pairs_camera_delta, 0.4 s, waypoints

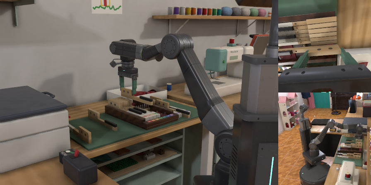R -58 -13 1510, 0 97 24, -65 -18 74, 89. Base. Camera 469, 0 -97 -24

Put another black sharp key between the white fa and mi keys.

position x=+0 y=+3 z=+0 rotation rx=-0.1 ry=+0.1 rz=+0.0 grip=-13 | base forward=+0 left=+0 turn_left=+0.0
